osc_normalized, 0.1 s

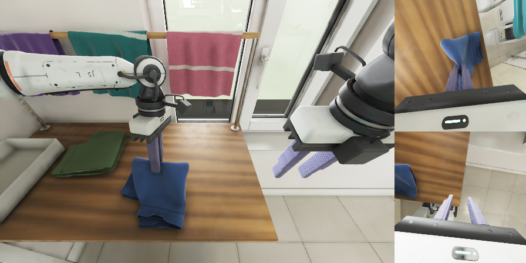R 334 -201 192, 17 0 -98, 0 -100 0, 46. L 411 118 99, -25 5 -97, -95 20 26, 10. Base. Head 0 42. Camera 154 0 467, 74 0 -67, 0 -100 0

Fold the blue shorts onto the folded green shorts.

[0.000, 0.000, 0.000, 0.000, 0.000, 0.000, 0.28, 0.020, 0.036, 0.077, 0.003, -0.001, -0.052, 0.92, 0.000, 0.000, 0.000, 0.000, 0.000]
